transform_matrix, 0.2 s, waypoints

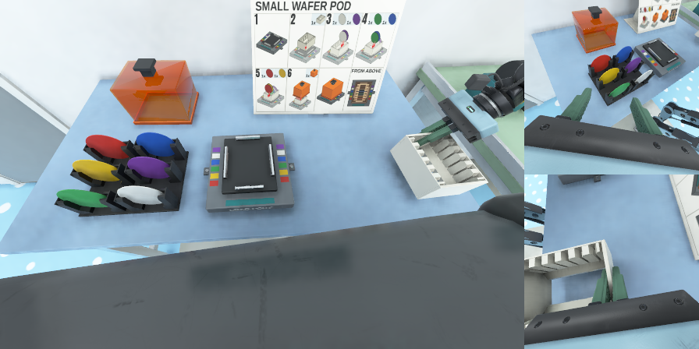R 453 -466 877, 2 59 -81, 100 -1 1, 6. L 357 470 1038, 55 -51 -66, -71 -71 -5, 70. Base. Head -8 60. Camera 192 -9 1256, 49 -7 -87, -14 -99 0
right matrix: 0.004 1.000 0.020 0.453 0.809 -0.015 0.588 -0.466 0.588 0.014 -0.808 0.877; gripper: 0.006
left matrix: 0.443 -0.707 0.552 0.357 -0.493 -0.706 -0.509 0.470 0.749 -0.047 -0.661 1.038; gripper: 0.070
base: 0.000 0.000 0.000
head: -0.136 1.053

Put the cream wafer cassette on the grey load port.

right matrix: 0.011 1.000 0.016 0.460 0.808 -0.019 0.589 -0.435 0.589 0.007 -0.808 0.911; gripper: 0.000
left matrix: 0.408 -0.759 0.507 0.390 -0.536 -0.649 -0.539 0.438 0.739 -0.052 -0.672 1.024; gripper: 0.037
